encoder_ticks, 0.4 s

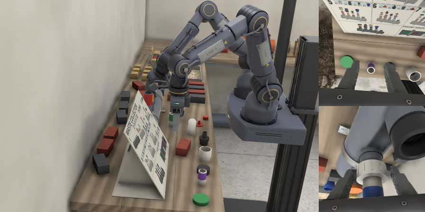R joints -14 50 2 94 -72 56 -59, 557 -183 155, 31 -46 -83, 83 56 0, 65. L joints 12 20 -22 89 -11 62 -28, 422 460 252, 0 0 -100, 0 -100 0, 43. Torso joints 563. Base. Camera 415 1753 859, 5 -92 -38, -100 -7 5
1889,2615,2069,3120,1233,2689,1382,65,2181,2280,1798,3059,1924,2750,1735,43,563,0,0,2048

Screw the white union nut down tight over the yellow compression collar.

1889,2618,2069,3115,1237,2693,1382,42,2181,2280,1798,3059,1924,2750,1735,43,563,0,0,2048
